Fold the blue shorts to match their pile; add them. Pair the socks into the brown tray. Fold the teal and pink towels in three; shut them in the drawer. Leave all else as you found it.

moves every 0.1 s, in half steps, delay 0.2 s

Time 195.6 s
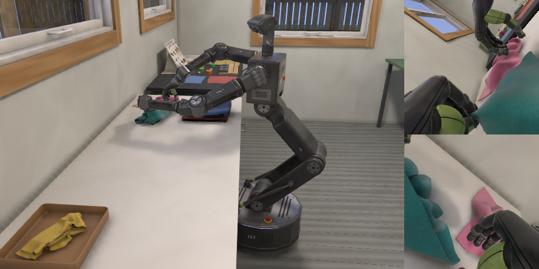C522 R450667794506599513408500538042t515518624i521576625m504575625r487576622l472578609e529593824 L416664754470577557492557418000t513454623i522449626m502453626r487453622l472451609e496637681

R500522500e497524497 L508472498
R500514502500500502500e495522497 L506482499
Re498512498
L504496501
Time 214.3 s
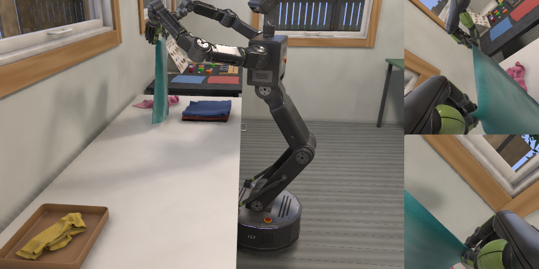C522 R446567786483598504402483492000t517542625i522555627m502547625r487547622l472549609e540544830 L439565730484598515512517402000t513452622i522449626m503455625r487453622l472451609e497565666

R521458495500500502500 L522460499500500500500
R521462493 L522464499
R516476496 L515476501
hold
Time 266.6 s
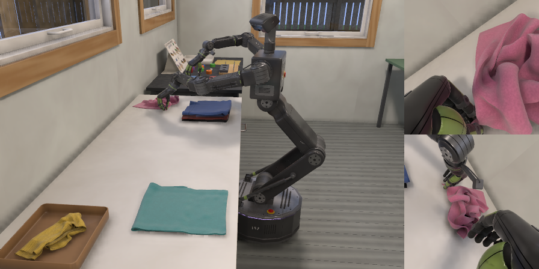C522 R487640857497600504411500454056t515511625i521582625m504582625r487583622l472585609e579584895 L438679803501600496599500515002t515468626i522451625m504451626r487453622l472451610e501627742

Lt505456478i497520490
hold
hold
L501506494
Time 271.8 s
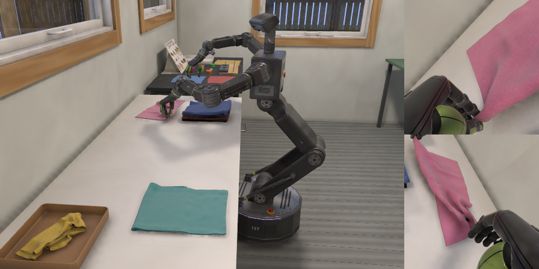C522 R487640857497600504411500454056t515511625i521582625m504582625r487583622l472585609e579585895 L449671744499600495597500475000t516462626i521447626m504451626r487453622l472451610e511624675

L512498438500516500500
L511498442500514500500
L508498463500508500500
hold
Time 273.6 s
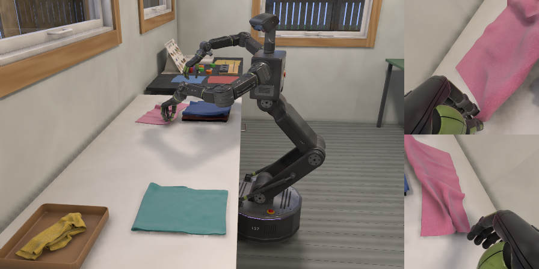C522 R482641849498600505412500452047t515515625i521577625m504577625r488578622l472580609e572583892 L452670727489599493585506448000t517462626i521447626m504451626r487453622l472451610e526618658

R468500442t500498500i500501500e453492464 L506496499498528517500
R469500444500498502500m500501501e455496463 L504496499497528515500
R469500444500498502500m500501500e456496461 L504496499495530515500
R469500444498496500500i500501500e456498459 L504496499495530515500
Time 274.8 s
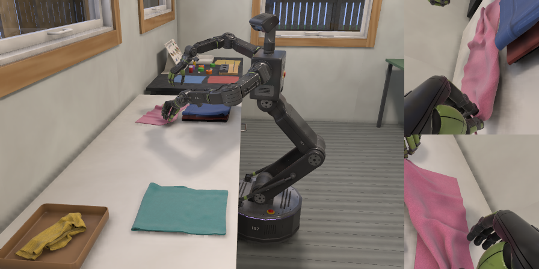C522 R460643810498600505415501447044t515518624i521576625m504577625r488577622l472579609e543582864 L452669727454589505529520406000t518461625i521446627m504452626r487453622l472451610e534615652

hold
L505496503500502500500
hold
hold
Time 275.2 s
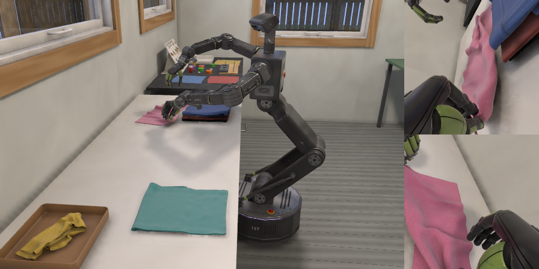C522 R457643805497600504416500446044t515518624i521576625m504577625r488577622l472579609e541582861 L452669727450586508521521405000t519461625i521446627m504452626r487453622l472451610e535615652

hold
hold
hold
R505496505
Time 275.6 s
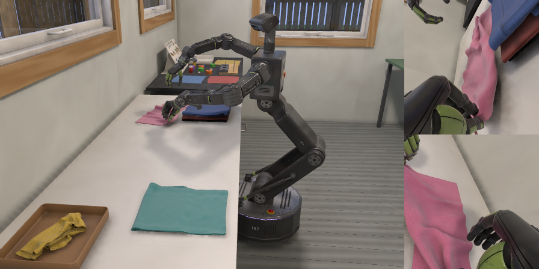C522 R457643805497600504416500446044t515518624i521576625m504577625r488577622l472579609e541582861 L452669727451587508521521404000t519461625i521446627m504452626r487453622l472451610e535615652

hold
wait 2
R502498502 L501498504
R503498503 L501498506
R504498509500502500500 L504496509 B500502502
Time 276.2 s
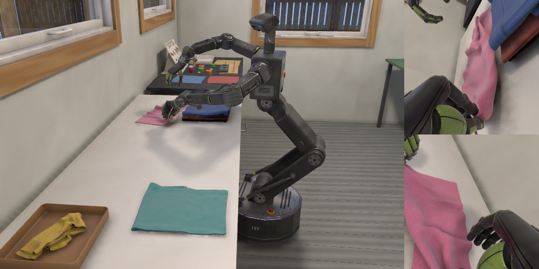C522 R458642806497600504416500446044t515518624i521576625m504577625r488577622l472579609e541582861 L452669727451587508521521404000t519461625i521446627m504452626r487453622l472451610e535615652

R507498511 L505496511 B500503503
R507498511 L503498512500502500500 B500503503
R507498515500502500500 L504498516 B501504503
R509498523 L502496520498502500500 B501505505
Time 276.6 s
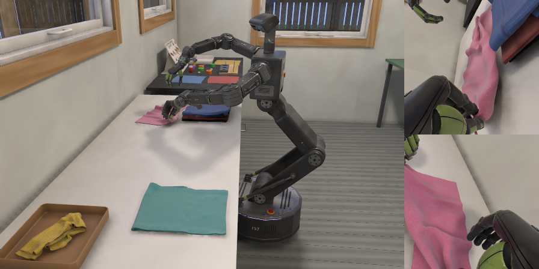C522 R458642806497600504416500446044t515518624i521576625m504577625r488577622l472579609e541582861 L452669727451587508521521405000t519461625i521446627m504452626r487453622l472451610e534615651

R510498524500502500500 L503498524 B500506506
R512498524500502500500 L506498525500504500500 B500506506
R514496527500502500500 L506496527 B501507506
R513498530500504500500 L505496530500504502500 B501508507
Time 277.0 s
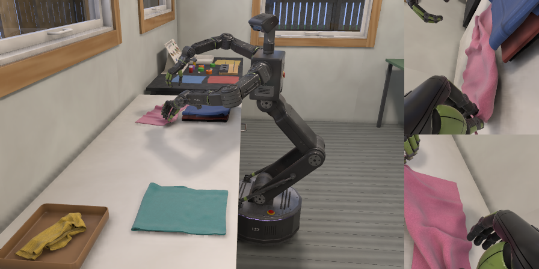C522 R457643806497600504416500446044t515518624i521576625m504577625r488577622l472579609e541582861 L452669727451587508521520404000t519461625i521446627m504452626r487453622l472451610e533616650

R512500534 L504498534e482502512 B501508508
R514498534500504500500 L504498536500504500500e479502515 B501509509
R517496539500504500500 L505496542500504500500 B501510510
R518498541500504500500 L505498542500504500500 B501511510
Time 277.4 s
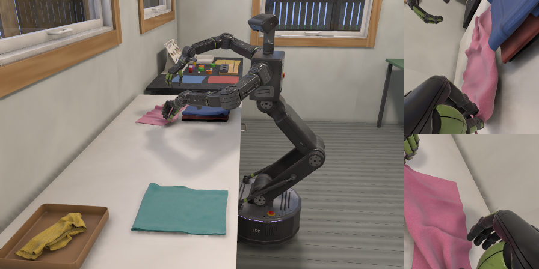C522 R458643806497600504416500446044t515518624i521576625m504577625r488577622l472579609e540582862 L452669727450586508521521404000t519461625i521446627m504452626r487453622l472451610e531617648

R518498541500504500500e522494524 L506498544500504500500 B501511511
R518498545500504500500 L506496546500506500500 B501512511
R519496549500504500500 L507496548 B501512512
R520496551500506500500 L506496552500504502500 B501513512
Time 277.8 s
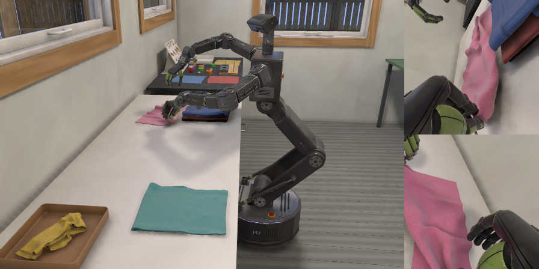C522 R458643806497600504415500447044t515518624i521576625m504577625r488577622l472579609e540581862 L452669727451587508521521404000t519461625i521446627m504452626r487453622l472451610e528619645

R520498551500506500500 L506498554500506500500 B501513513
R520498553500506500500 L508498554500506500500 B501514514
R523498554500506500500e531500530 L506498554500506500500 B501514514
R523498556502506500500e533498529 L507498558500506500500e468508532 B501515514
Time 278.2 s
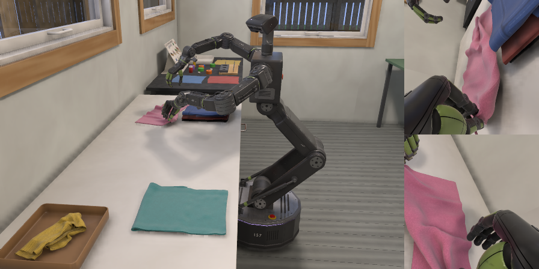C522 R458642806497600504415500447044t515518624i521576625m504577625r488577622l472579609e541582861 L452669728451587508521521404000t519461625i521446627m504452626r487453622l472451610e525622642

R523498556500506500500e532506532 L507496558500506502500 B501515514
R524498558500506500500e534506531 L507496558500506502500 B501515515
R524500562500506500500e536506531 L508498562500506500500 B502516516
R524498560500506500500 L508498562500508500500 B502516516
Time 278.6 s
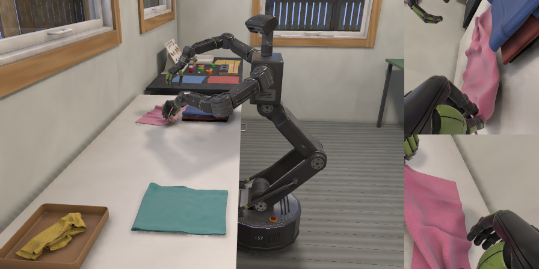C522 R458642806497600504415499447044t515518624i521576625m504577625r488577622l472579609e542582860 L452669728450586508521521404000t519461625i521446627m504452626r487453622l472451610e522624639

R524496560500506500500 L506498562500508500500 B501517516
R524498562502506500500 L506498562500506500500 B501517516
R526498562502506500500 L508496564500506502500 B501517516
R526498562500506500500 L508498564500506502500 B501517516
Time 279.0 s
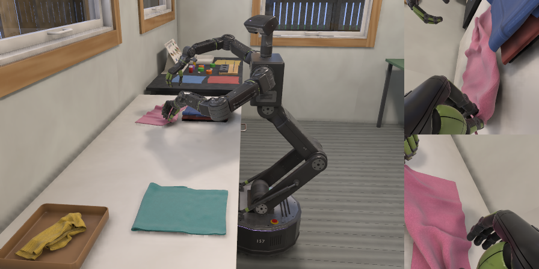C522 R458643807497600504415499447044t515518624i521576625m504577625r488577622l472579609e543584858 L452669728451587508520521404000t519461625i521446627m504452626r487453622l472451610e519627636

R525498564500506500500e541508526 L507498566500508500500 B502517516
R525498564500506500500 L506496564500508500500 B502517517
R525498564500508498500 L506498564500506500500 B501517517
R527498564500508498500 L508498564500506502500 B501517517
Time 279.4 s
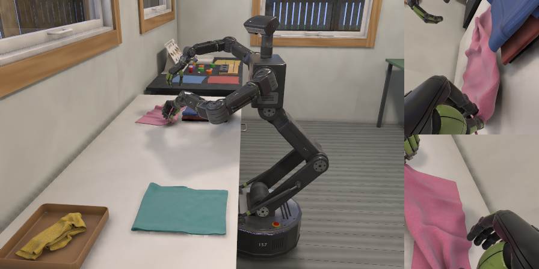C522 R458642807497600504416499447044t515518624i521576625m504577625r488577622l472579609e545587855 L452669728451587508520521404000t519461625i521446627m504452626r487453622l472451610e516630635

R526494562500506500500 L509496566500508502500 B502517516
R526496562502506500500 L508498564500508500500 B502518517
R524498562502506500500 L506498562500506500500e474498549 B501517517
R524498560500506500500 L506496562500506502500 B501517516
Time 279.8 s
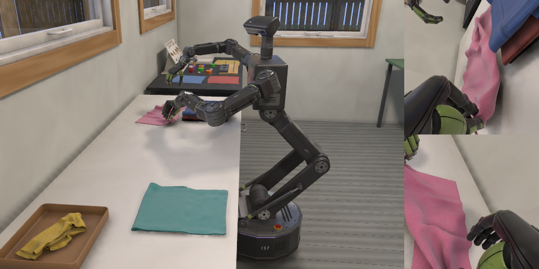C522 R458642807497600504415499447044t515518624i521576625m504577625r488577622l472579609e548591852 L452669728450586508520521404000t519461625i521446627m504452626r487453622l472451610e514632634

R526498562500508500500 L508496562500508502500 B501517516
R524498560500508500500e536512514 L510498561500508500500 B501517516
R523496556502506500500 L507498558500506500500 B502516516
R523496556502506500500 L507496558500506502500 B502516515
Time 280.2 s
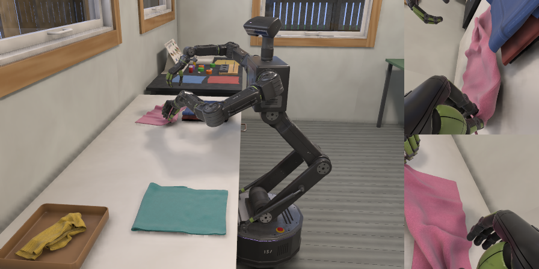C522 R458643807497600504415500447044t515518624i521576625m504577625r488577622l472579609e550595846 L452669728450586508520521404000t519461625i521446627m504452626r487453622l472451610e513633633

R524500558500506500500 L505498558500506502500 B501516515
R523498556500506500500 L507498558500506500500 B501515515
R524496552500506500500 L508496554500506500500 B501514514
R522496552500506500500 L508496554500506500500 B501514514
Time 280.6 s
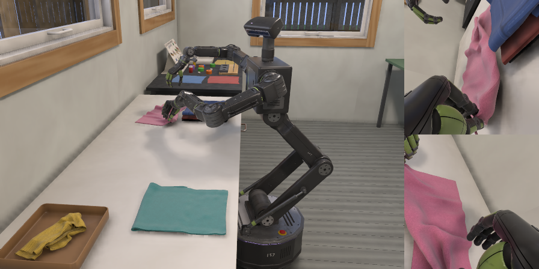C522 R458643807497600504415500447044t515518624i521576625m504577625r488577622l472579609e551599840 L452669728450586508520520404000t519461625i521446627m504452626r487453622l472451610e513633633

R522498550502506500500 L505498550502506502500 B501514513
R521498547502504500500 L505498548502506502500 B502514513
R518496545500504500500 L506498546500504500500 B501513513
R518496545500506500500 L506496546500504500500 B501513512
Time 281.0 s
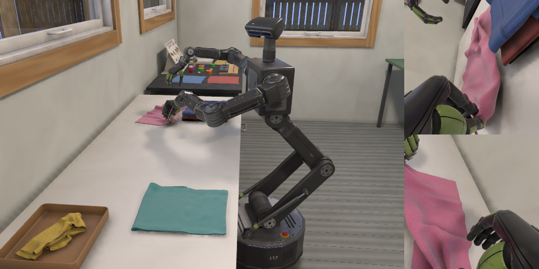C522 R458643807497600504415500447044t515518624i521576625m504577625r488577622l472579609e552603835 L452669728451587508520521404000t519461625i521446627m504452626r487453622l472451610e514633633

R520498545 L506496546500506502500 B501512511
R520498541500504500500 L507496541 B501511511
R514496536500504500500 L505496538500504500500 B501510511
R514496536502504500500 L504498536500504500500 B501510510
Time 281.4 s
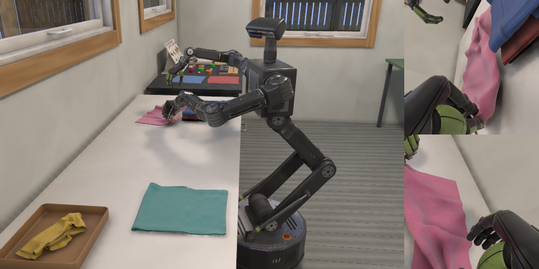C522 R458643807497600504415500447044t515518624i521576625m504577625r488577622l472579609e552607829 L452669728450586508520521404000t519461625i521446627m504452626r487453622l472451610e515633634

R516498533502504500500 L504496534500504500500 B501510509
R515498529500504500500 L507498529500504500500 B501509508
R514496526 L506496527 B501508507
R512498524500502500500 L504498526500502502500e498492525 B500507507
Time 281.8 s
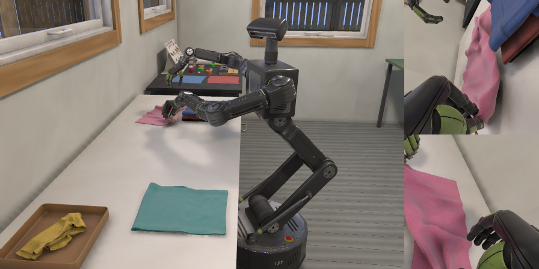C522 R458643807497600504415500447044t515518624i521576625m504577625r488577622l472579609e552609824 L452669728451587508521520404000t519461625i521446627m504452626r487453622l472451610e516632634

R509498523 L503498524 B500506506
R511496520500502500500 L504496520500502500500 B501505505
R510496516500504500500e504510499 L504496518500504500500 B501505505
R507498513e502510500 L503498512 B500504504
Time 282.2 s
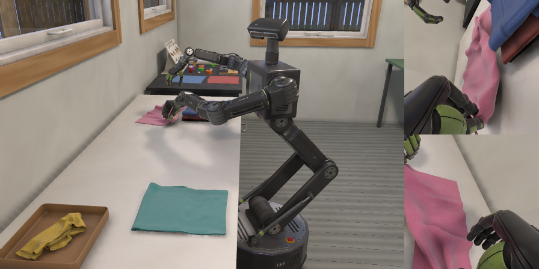C522 R458643806497600504416500446044t515518624i521576625m504577625r488577622l472579609e552610820 L452669728450586508521521404000t519461625i521446627m504452626r487453622l472451610e518631635

R506496509 L504498509 B500503503
R508496506 L504496507 B500503502
R505498505 L503498505 B500502502
L502496502
